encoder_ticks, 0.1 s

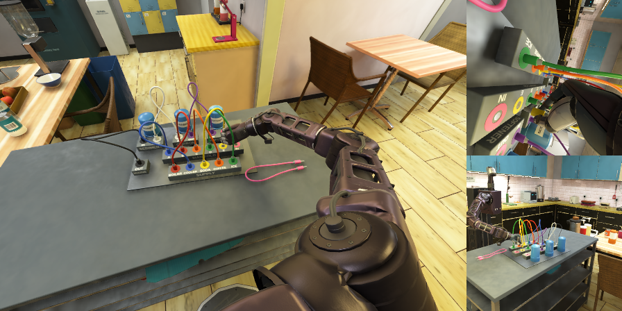R joints 41 63 -52 72 -40 47 27, 562 -324 87, 82 14 -55, -17 99 0, 2, tips 14 29 104, 13 49 106, 6 38 53, -9 36 47, -18 35 43. Torso joints 725. Base. Head -36 49. Camera 115 -49 583, 54 -38 -75, -58 -81 0
2511,2769,1455,2864,1592,2582,2356,2,14,29,104,13,49,106,6,38,53,-9,36,47,-18,35,43,725,0,0,2048,1643,2603

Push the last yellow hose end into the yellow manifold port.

2514,2760,1455,2854,1592,2590,2352,0,19,56,91,19,22,91,6,38,53,-9,36,47,-18,35,43,725,0,0,2048,1642,2603
